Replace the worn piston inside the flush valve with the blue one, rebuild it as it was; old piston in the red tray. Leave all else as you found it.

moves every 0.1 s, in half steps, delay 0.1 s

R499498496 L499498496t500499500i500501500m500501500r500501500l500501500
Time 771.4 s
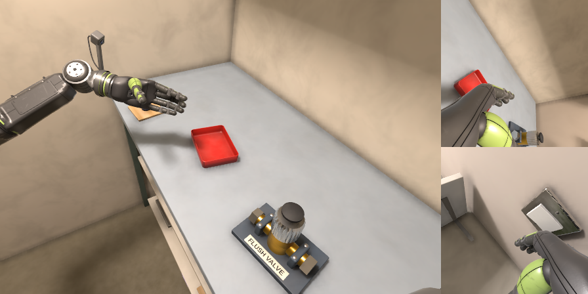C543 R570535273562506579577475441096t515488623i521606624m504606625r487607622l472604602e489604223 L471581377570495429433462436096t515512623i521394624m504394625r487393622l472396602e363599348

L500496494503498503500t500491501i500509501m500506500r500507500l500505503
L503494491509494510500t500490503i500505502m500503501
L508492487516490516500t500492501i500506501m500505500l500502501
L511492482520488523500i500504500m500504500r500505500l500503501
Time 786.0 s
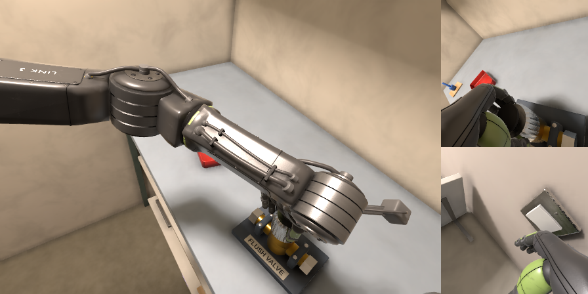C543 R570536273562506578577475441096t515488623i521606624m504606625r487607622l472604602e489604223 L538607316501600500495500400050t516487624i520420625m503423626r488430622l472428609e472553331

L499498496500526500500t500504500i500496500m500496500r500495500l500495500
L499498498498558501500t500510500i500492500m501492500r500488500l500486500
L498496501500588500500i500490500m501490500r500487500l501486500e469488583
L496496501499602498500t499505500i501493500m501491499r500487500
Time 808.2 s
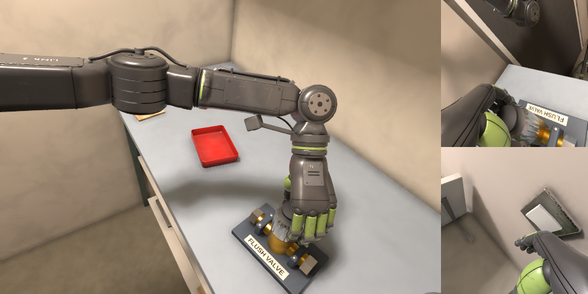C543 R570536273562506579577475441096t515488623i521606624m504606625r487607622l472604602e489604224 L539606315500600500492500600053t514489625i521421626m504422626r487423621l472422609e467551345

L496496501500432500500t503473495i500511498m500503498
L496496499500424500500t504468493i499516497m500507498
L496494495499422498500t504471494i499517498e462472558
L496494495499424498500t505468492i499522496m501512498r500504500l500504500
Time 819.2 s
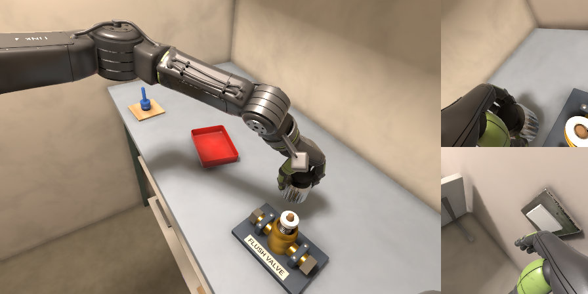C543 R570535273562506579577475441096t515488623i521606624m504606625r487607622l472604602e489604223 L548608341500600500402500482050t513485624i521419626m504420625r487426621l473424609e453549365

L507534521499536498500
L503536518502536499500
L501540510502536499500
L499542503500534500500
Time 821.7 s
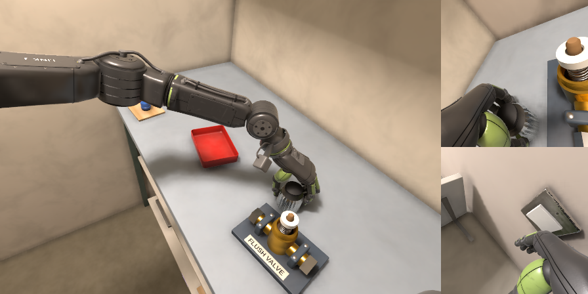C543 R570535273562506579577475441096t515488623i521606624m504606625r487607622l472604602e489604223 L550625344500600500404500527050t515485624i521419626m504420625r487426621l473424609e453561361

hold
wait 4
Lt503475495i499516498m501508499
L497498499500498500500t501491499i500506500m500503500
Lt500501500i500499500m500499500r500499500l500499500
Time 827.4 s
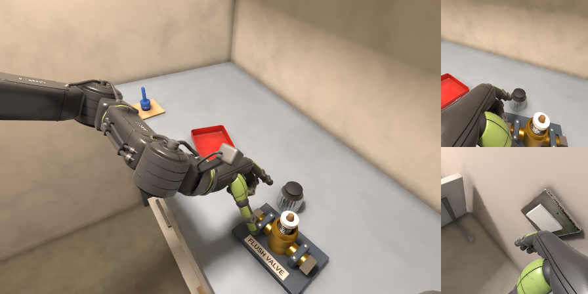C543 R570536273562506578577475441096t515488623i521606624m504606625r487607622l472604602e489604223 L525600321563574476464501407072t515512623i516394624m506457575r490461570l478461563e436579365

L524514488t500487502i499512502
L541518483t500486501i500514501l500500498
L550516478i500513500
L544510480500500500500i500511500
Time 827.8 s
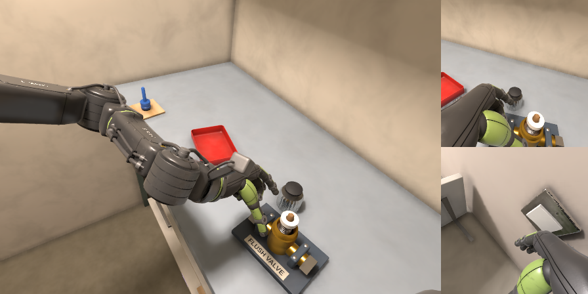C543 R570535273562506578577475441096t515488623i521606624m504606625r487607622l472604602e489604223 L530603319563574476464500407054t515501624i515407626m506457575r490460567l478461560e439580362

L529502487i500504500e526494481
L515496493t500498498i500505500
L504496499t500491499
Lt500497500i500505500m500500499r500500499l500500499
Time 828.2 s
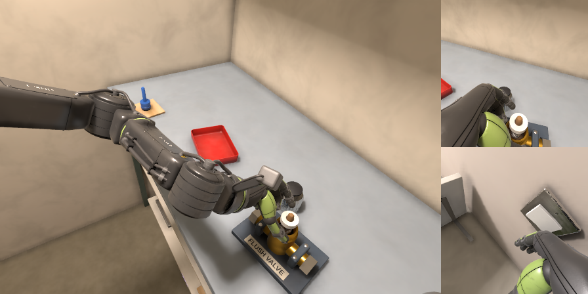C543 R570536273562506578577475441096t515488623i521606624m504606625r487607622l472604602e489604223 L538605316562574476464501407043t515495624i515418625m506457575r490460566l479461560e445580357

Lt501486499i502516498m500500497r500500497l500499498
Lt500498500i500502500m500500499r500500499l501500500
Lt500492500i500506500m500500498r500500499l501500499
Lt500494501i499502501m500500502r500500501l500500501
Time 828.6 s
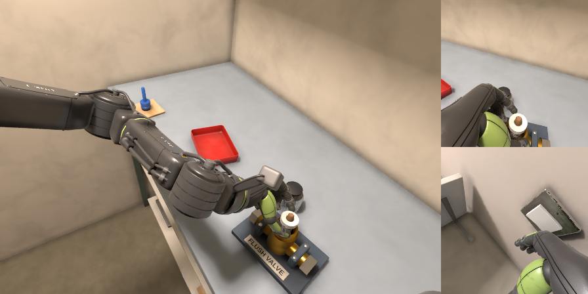C543 R570536273562506579577475441096t515488623i521606624m504606625r487607622l472604602e489604223 L537605316563574476464501407029t515485624i516427625m506457573r490460565l479461559e445580357

Lt500489500i500509500r500500501l500500501
Lt500489500i500505500
Lt500495500i500505500
Lt500499499i500504499m500499500
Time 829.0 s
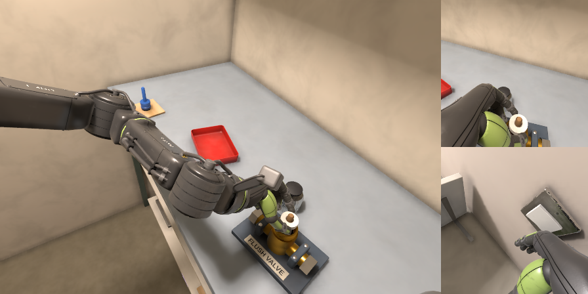C543 R570536273562506578577475441096t515488623i521606624m504606625r487607622l472604602e489604223 L537605316562574476464501407018t515477625i515431626m506457574r490460566l479461560e445580357

Lt500495499i501509498m500499498r500500498l500500499
Lt501489497i502513496m500500497r500500497l501500497
L497492499t501487497m500500497
L497480499t501486497i501512497m500500497r500500497l501499497
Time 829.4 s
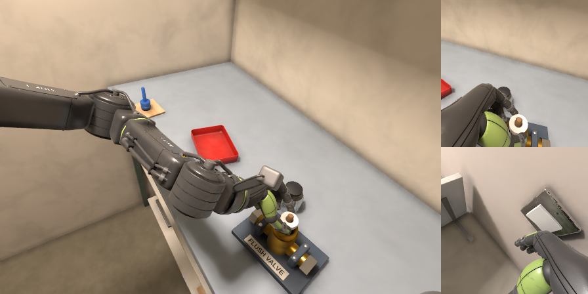C543 R570536273562506578577475441096t515488623i521606624m504606625r487607622l472604602e489604223 L537605316562574476464500407018t515477625i516433625m506456573r490460564l479461559e445580357

L497464505m500500497r500500497l501500497
L496446514500502500500t501487497m500500497
L490456541500504500500m500500497r500500497l500500498e486474534
L482492577e454482554
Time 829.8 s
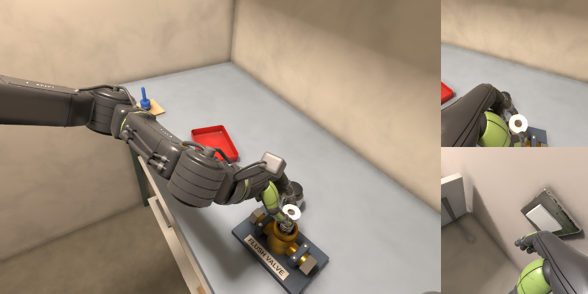C543 R570536273562506579577475441096t515488623i521606624m504606625r487607622l472604602e489604223 L537598317562574476463501407017t515476624i515433625m506456569r490460561l479461555e445577359

L479524599500504500500m500500497r500499497l500500498e433492559
L477540601e426498553
L479550593499504498500i502513497m500500497l500499498e429502541
L482562581499504498500e438506528
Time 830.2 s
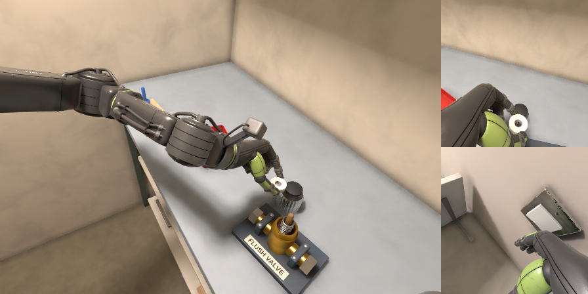C543 R570536273562506579577475442096t515488623i521606624m504606625r487607622l472604602e489604223 L533601336561575474461500408017t516476624i515433625m506456566r490460558l479461553e433575371

L484576568500504500500m500499498r499499499e452514513
L489590552e463522503
L491586532500502500500e479524494
L494568514500502500500t500488498r500499499l500499499
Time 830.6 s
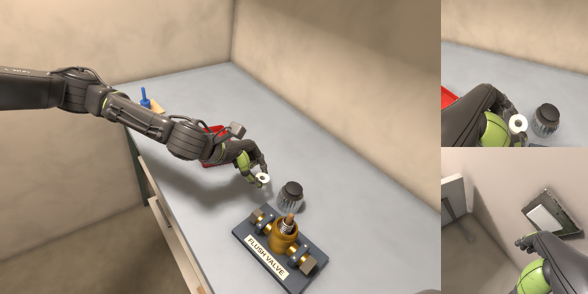C543 R570536273562507578577475441096t515488623i521606624m504606625r487607622l472604602e489604223 L530620352560574472458500409017t516476624i515433625m506455563r490459557l478459552e420579374

L497544503
L499526498
L499512498502500499500
hold
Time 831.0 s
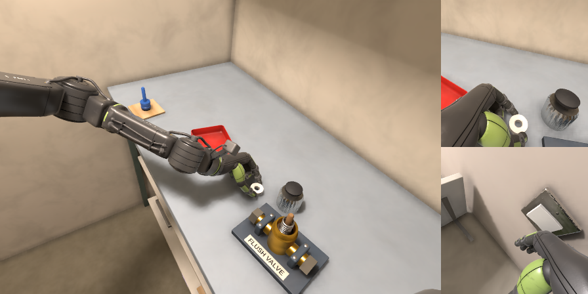C543 R570535273562506578577475441096t515488623i521606624m504606625r487607622l472604602e489604224 L530630354560574471457500410017t515477625i515433625m506455563r490458556l478458551e419582372

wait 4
L499496498
hold
L499496498
hold
hold
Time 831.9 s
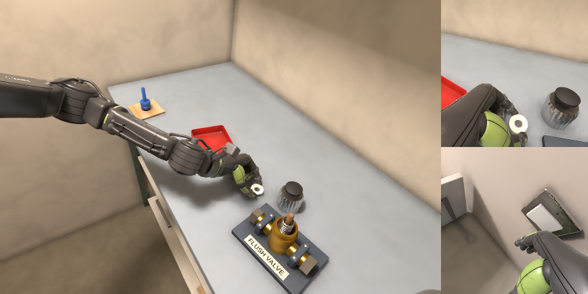C543 R570535273562506578577475441096t515488623i521606624m504606625r487607622l472604602e489604224 L530630353560574471457500410017t515477625i515433625m506455563r490458556l478458551e420582372

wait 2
L497500499
L497502499
L499504498
L499498498
hold
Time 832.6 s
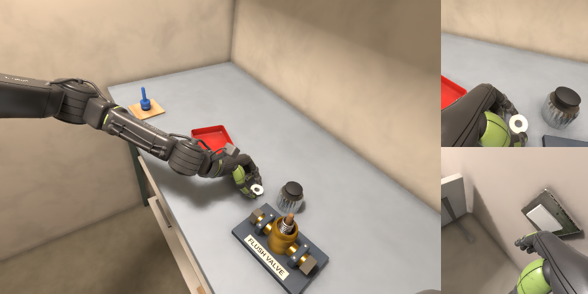C543 R570535273562506579577475441096t515488623i521606624m504606625r487607622l472604602e489604224 L530630353561574471457500410017t515477625i515433625m506455563r490458556l478458551e420582372

hold
hold
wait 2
Lt500490498i501509498r500499500
L497498499500498500500t500497499i500503499
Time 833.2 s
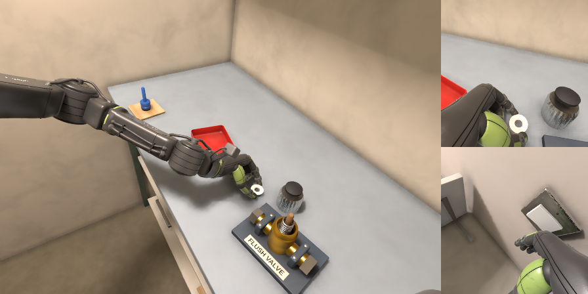C543 R570535273562506578577475441096t515488623i521606624m504606625r487607622l472604602e489604224 L530630353560574471457500410017t515477625i515433625m506455563r490458556l478458551e420582372

Lt500501500i500499500r500501500
L497498499500502500500t500503500i500497500r500501500
L492498502t500505500i500495500
L482496508t499510500i500488500m500501505r500501504l500501503
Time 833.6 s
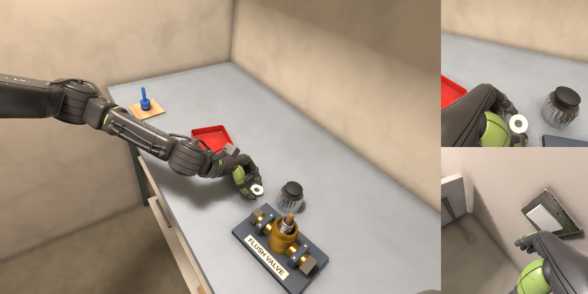C543 R570535273562506578577475441096t515488623i521606624m504606625r487607622l472604602e489604224 L530630353560574471457500410021t516479625i515431625m506455563r490458556l478458551e419582372

L464494513t499508500m500502507
L451488511499500498500t500503500i500494500m500502508r500501507l501502506
L458466486498498492500m500500506l501501503
L475442455494496489500i500501500m500499504r500500504e485498505
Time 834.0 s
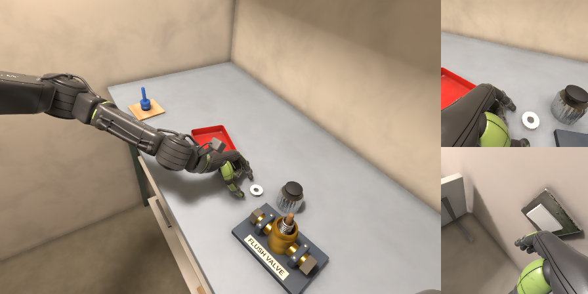C543 R570535273562506579577475442096t515488623i521606624m504606625r487607622l472604602e489604223 L522628356561574471457500410032t515486625i515420625m506458571r490460562l478460555e413581375

L494434433494496489500r500500502l500500502e509504495
L506438425496496487500r500500502e525512486
L511444421494496487500m500500501r500500502
L510448419494496487500l500500502
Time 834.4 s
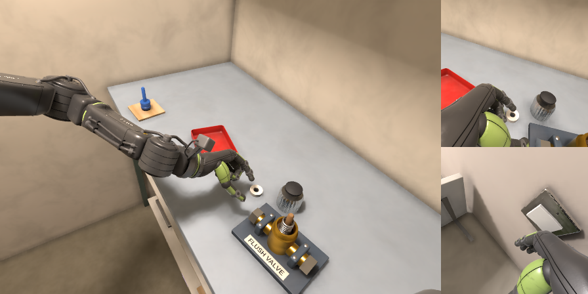C543 R570536273562507578577475441096t515488623i521606624m504606625r487607622l472604602e489604223 L521615341569566470460501408032t515486625i515421626m506456573r490460565l478461558e413582374

L508454420494496487500
L508460424494496487500e539526463
L506470439496496489500e534520468
L503480457498498492500e524514476
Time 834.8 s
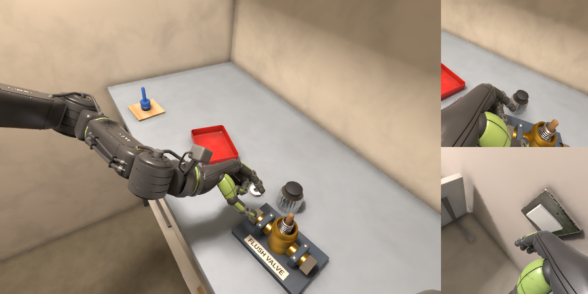C543 R570535273562506578577475441096t515488623i521606624m504606625r487607622l472604602e489604224 L524605323576558470463500407032t515486625i515421626m506457574r490460566l478461559e423589365

L501490477
L500496492499500498500
hold
hold
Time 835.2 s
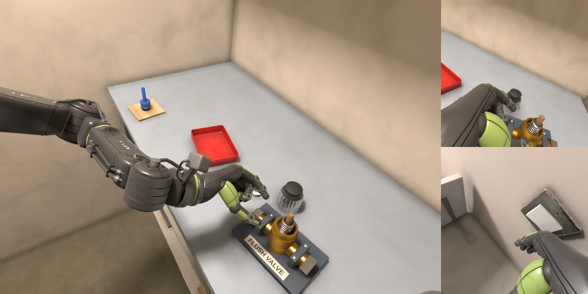C543 R570535273562506579577475441096t515488623i521606624m504606625r487607622l472604602e489604224 L524604320577556470464500407032t515486625i515421626m506457574r490460566l478461559e424590363

L498498501
hold
L498498501
L498500501
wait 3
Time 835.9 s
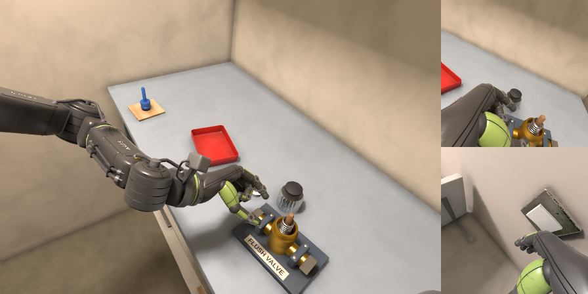C543 R570536273562506578577475441096t515488623i521606624m504606625r487607622l472604602e489604224 L524604321577556470464500407032t515486625i515421626m506457574r490460566l478461559e424590364

L515508493t500497500i500503500
L533518485t500493499i500507499m500500498r500500498l501500499
L546520479t500497500i500502500m500499500r499500500l501500500
L550516478t500493499i500506499m500500499r500500499l501500499
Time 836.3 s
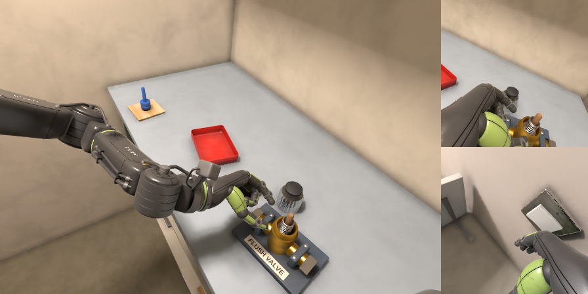C543 R570536273562507578577475441096t515488623i521606624m504606625r487607622l472604602e489604224 L531607318577556470464500407025t515481624i515426625m506456573r490460565l479461559e428592359

L537506484t500501500i500499500m500500501r500500501l500500501e533498479
L522498491e524494488
L509496495e513496494
hold
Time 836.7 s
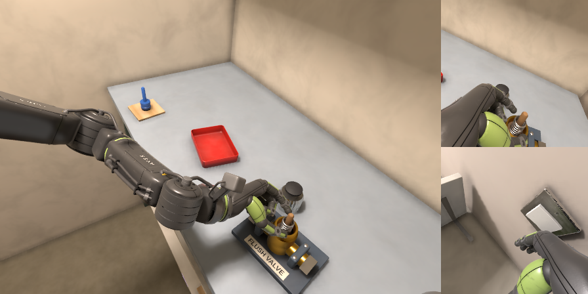C543 R570535273562506578577475441096t515488623i521606624m504606625r487607622l472604602e489604224 L537608316577556470463501407025t515481624i515425625m506456574r490460566l479461560e433591356

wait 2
Lt500488500i500511500
hold
L498498501t500489500i500511500
Lt500500499i500501500
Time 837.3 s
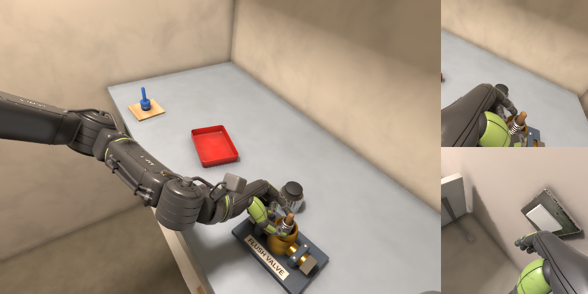C543 R570536273562506579577475441096t515488623i521606624m504606625r487607622l472604602e489604224 L537608316577556470464500407014t515474624i515433625m506456574r490460566l479461560e433591356

Lt500497499i500505499m500500499r500500498l500500499
Lt500496499i501505499m500500497r500500497l500500497
L498492501t500496500
L498480501i500503499m500500497r500500497
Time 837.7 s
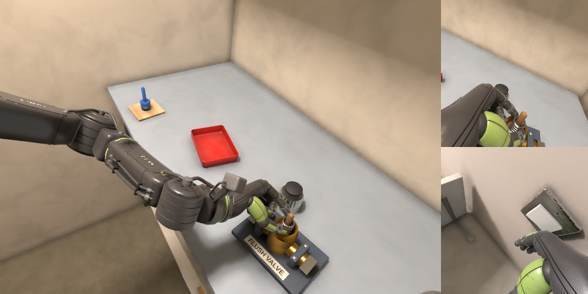C543 R570536273562506578577475441096t515488623i521606624m504606625r487607622l472604602e489604223 L537608316577556470464500407010t515471624i515436625m506456573r490460565l478461559e433591356

L497460499500498500500t500496499m500500497l501499498
L497436499500496500500i500503499r500499498
L490432507500492500500t501495499e518480509
L472450525500488500500e500484519
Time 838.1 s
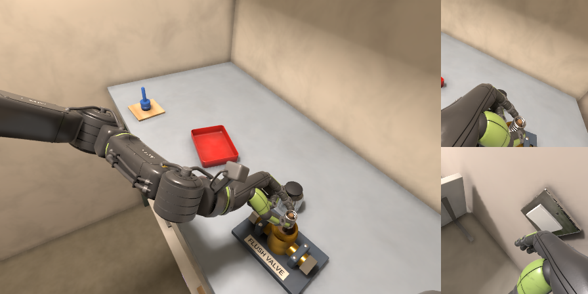C543 R570536273562506578577475441096t515488623i521606624m504606625r487607622l472604602e489604223 L537600316578556471465500406010t515471624i515436625m506456569r490460562l479460556e435589356

L456488545500488500500e469498527
L445532557500490500500i500504499m500500499r500500499l500500499e439510532
L440560563500490500500i501505499e424514532
L441572560499490498500e422514527
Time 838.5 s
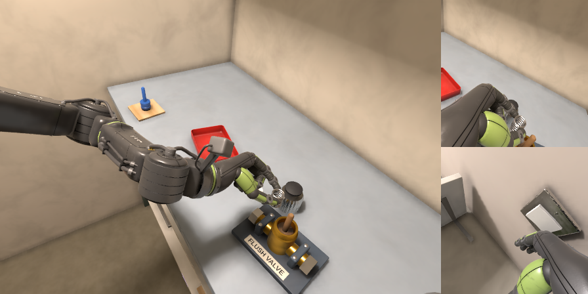C543 R570536273562506579577475441096t515488623i521606624m504606625r487607622l472604602e489604223 L529598325580556478473500404009t515470624i515436625m506456568r490459561l479459555e429589362

L447576552499490498500t500495499m500500499r500499499l500500499e428514518
L454582546500490500500e438514509
L465578534501490502500m500500499e456514499
L478566517500492500500r499500499e476514491
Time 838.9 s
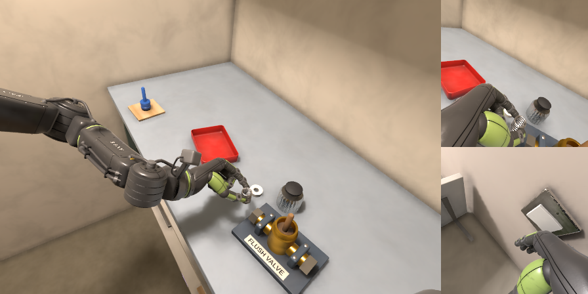C543 R570535273562507579577475442096t515488623i521606624m504606625r487607622l472604602e489604223 L516617339581556485481500402009t515470624i516436625m507456567r490458560l479459554e411592366

L491546505i500505499m500500499
L497528499500498500500t501494499l500500499
L499512498
Li501506499r500499499
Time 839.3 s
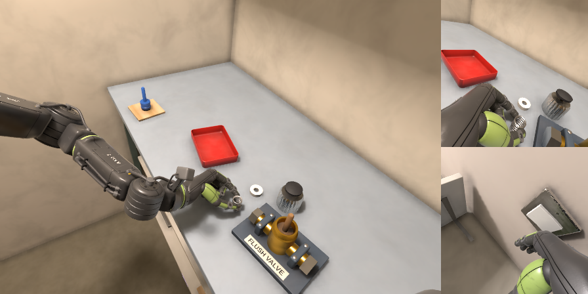C543 R570535273562507578577475441096t515488623i521606624m504606625r487607622l472604602e489604223 L515626340582556487484500401009t515470624i515436625m507456566r490458559l478459554e409594364

Lt500494498i501507498m500499499
hold
Lt499493498
Lt500496499i501503499
L497498499500498500500t500499500i500499500m500501501
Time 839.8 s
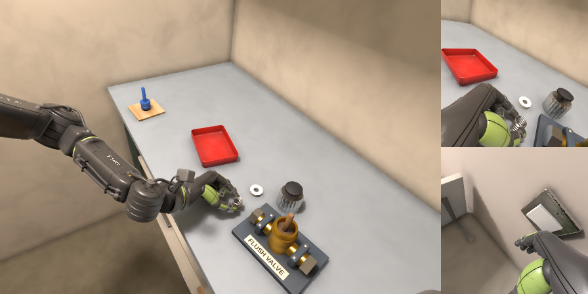C543 R570536273562506578577475441096t515488623i521606624m504606625r487607622l472604602e489604223 L515627340582556487484500401009t516470624i515437625m507455565r490458558l478460553e410594364

Lt500502500i500497500
Lt500504500i499496500
L494498502t500510500i500491500m500500502r500500502l500500502
L486498502t500508500m500501503l501502503
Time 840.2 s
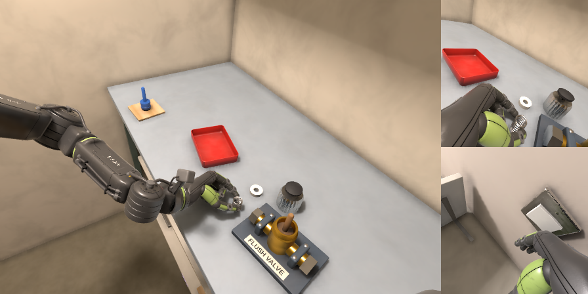C543 R570536273562506578577475441096t515488623i521606624m504606625r487607622l472604602e489604223 L514627340582556488485500401016t516475624i515432625m507456567r490458559l478460553e409595364

L471494503500502500500m500500506r500503504l501502503
L453492502i500498500m500500505r500502504l501501503
L461476489502506499500m500500504r500501504
L499454465501512497500t499501500l500500502e509490510
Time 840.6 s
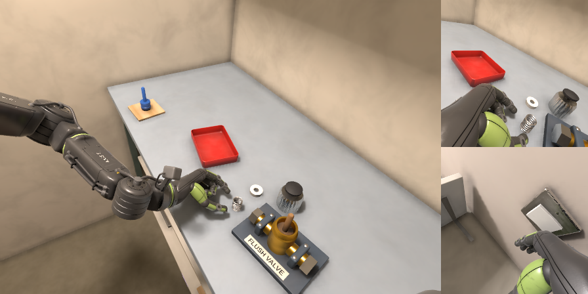C543 R570535273562506579577475442096t515488623i521606624m504606625r487607622l472604602e489604223 L507626341582556487484500401023t516480624i515426625m507457572r490460563l479461557e404594366

L534438449499516498500r500500502l500500502e544492501
L552436444499516498500m500500501r500500502e557496495
L555438447499516498500e560496490
L551442448499516498500e559492488
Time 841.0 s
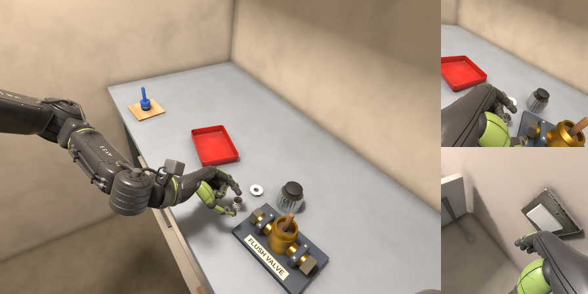C543 R570536273562507578577475441096t515488623i521606624m504606625r487607622l472604602e489604224 L515613330581555477473500404024t515480624i515426625m507457574r490460566l478461559e411592366

L543450455499514498500e553490488
L532462467499510498500
L517476480499506498500
L506488492
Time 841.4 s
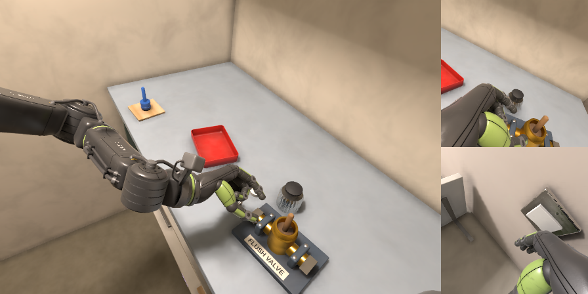C543 R570536273562506578577475441096t515488623i521606624m504606625r487607622l472604602e489604224 L524604321579554470464500407024t515480624i515426625m507457574r490460566l479461559e423590364

hold
hold
hold
L517508493t500495500i500504500
L536518487
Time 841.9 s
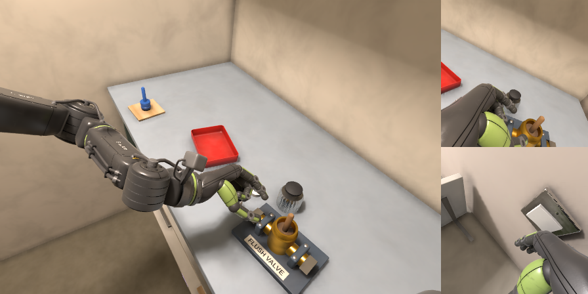C543 R570535273562506579577475441096t515488623i521606624m504606625r487607622l472604602e489604223 L524603321579554470464500407024t515480624i515426625m507457574r490460566l479461559e424591363

L548520481i500504500
L548514481e542502472
L537506484t500494499i500506499m500500497r500500497l500499498e536496480
L522502491t500499500i500502500m499500500r500500499l501500500
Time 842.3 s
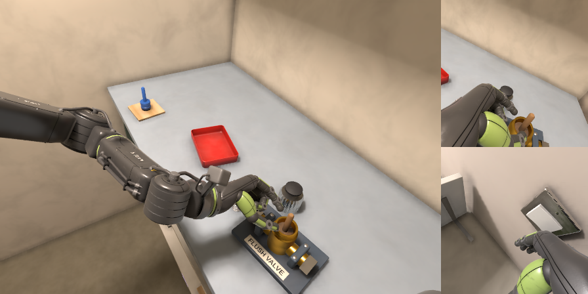C543 R570536273562507578577475441096t515488623i521606624m504606625r487607622l472604602e489604224 L534607317579554469464500407017t515476624i515430625m507457574r490460566l479461559e430592358

L509498495t500495499i500505499m500500498r500500498l501500499
Lt500502501i500498501m500500502r500500502l500500501
Ll500500501
Lt500503501
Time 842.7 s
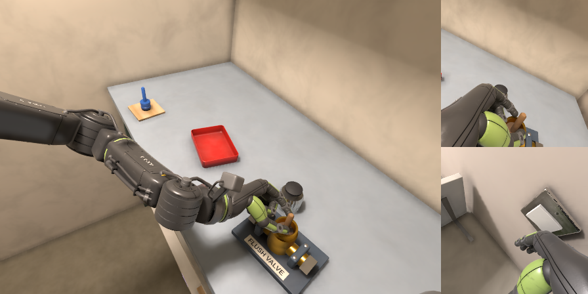C543 R570535273562506579577475441096t515488623i521606624m504606625r487607622l472604602e489604224 L537608316579554470464500407013t515473624i516433625m507457573r490460565l479461559e433592356

Lt500495500i500505500
hold
Lt500494500i500506500
Lt500496500i500506500
Lt500496500i500506500
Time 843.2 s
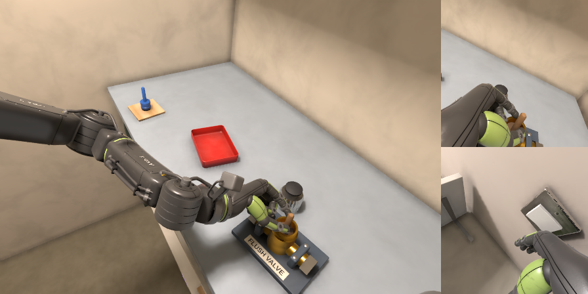C543 R570536273562506579577475441096t515488623i521606624m504606625r487607622l472604602e489604224 L537608316579554470464500407008t515469624i516437626m507457574r490460566l479461559e433592356

Lt500496500i500506500
Lt500496500
Lt500496499i501505498m500500499r500500499
Lt501493497i502509496m500500497r500500497l500499498
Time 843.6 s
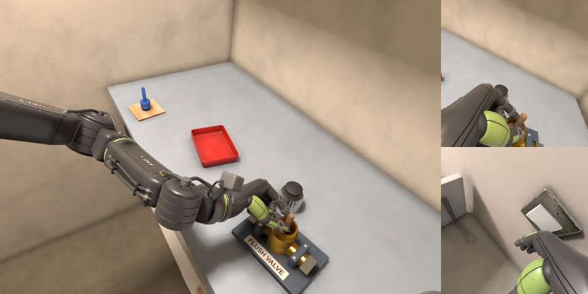C543 R570536273562506578577475441096t515488623i521606624m504606625r487607622l472604602e489604224 L537608316579554470464500407001t515466625i516442626m507457574r490460566l479461559e433592356

Lt501493497l501500497
L500496500t501492497i501508497m500500497r500500497l501499497
L498486501t501491497m500500497r500500497l501499498
L497472499500498500500m500500497r500500497l501500498
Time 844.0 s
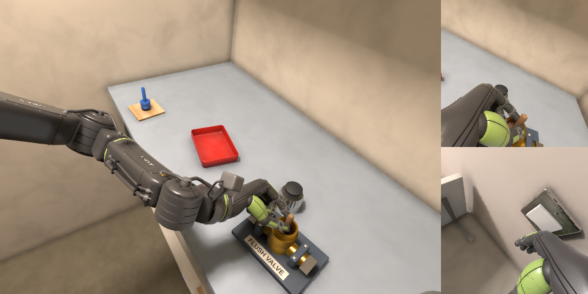C543 R570536273562506578577475441096t515488623i521606624m504606625r487607622l472604602e489604224 L537607316579554470464500407000t515465624i516444625m507457571r490460563l479460556e433591356

L497452499500494500500m500500497r500500497l500500498
L496436501500488500500
L485434519500480500500m500500497r500499497l500500498e523484499
L473442542500474500500e509484510
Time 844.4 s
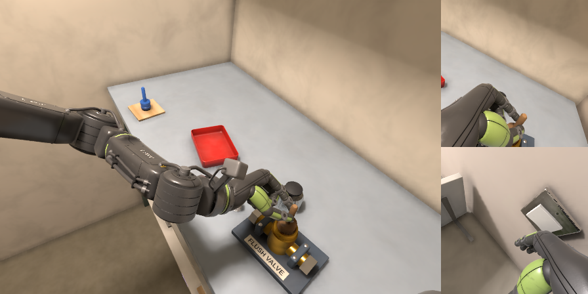C543 R570536273562506578577475441096t515488623i521606624m504606625r487607622l472604602e489604224 L537598316580554473468500405000t515465624i516443625m507457568r490460560l479460554e436590355

L460470567500474500500m500500497r500499497l500499498e484492522
L452498582500476500500e460500532
L448512588500476500500e448502535
L448514588500476500500m500499498r500499499l500499499e446500534
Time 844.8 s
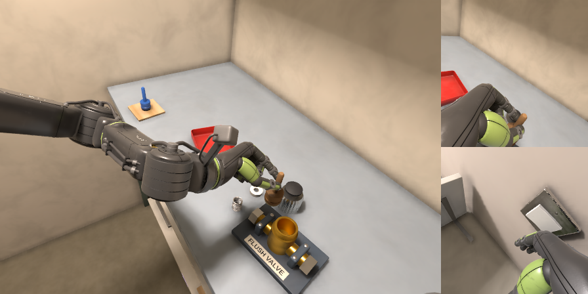C543 R570536273562506579577475442096t515488623i521606624m504606625r487607622l472604602e489604223 L528592333584554491489500401000t515465624i516443625m507456565r490459557l478459552e430588362

L450516587502476499500e445500532
L450516587502476499500e444496530
L449516585500478500500e446494528
L449516585500478500500e446490528
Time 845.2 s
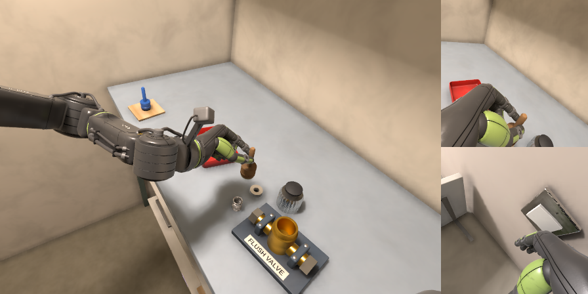C543 R570536273562506579577475442096t515488623i521606624m504606625r487607622l472604602e489604223 L518595350584554504504500400001t515465624i516443625m507455563r490458556l478458551e420588367

L451518585500478500500e449488524
L452516586500476500500e450486522
L449518585500476500500e453488517
L452522582500476500500e456490514
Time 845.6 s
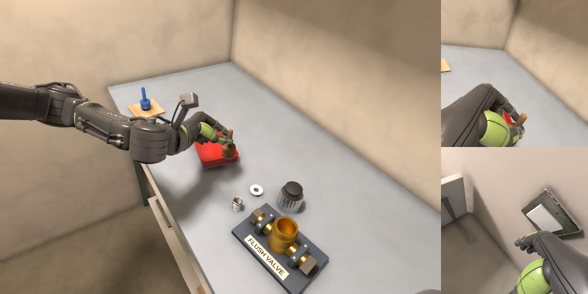C543 R570535273562506579577475442096t515488623i521606624m504606625r487607622l472604602e489604223 L507600370582554518521500402001t515465624i516443625m507455563r490458556l478458551e408585373

L459536570500476500500
L467546554501476502500e478524484
L482550529501480502500e490542468
L494546506500488500500e501544462
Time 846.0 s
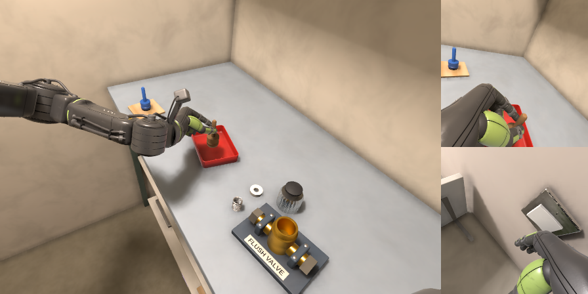C543 R570535273562507579577475442096t515488623i521606624m504606625r487607622l472604602e489604224 L498607386578554532539500408001t515465624i516443625m507455563r490458556l478458551e400586373

L499530496502492499500
L499516496
L499506496500498500500
hold
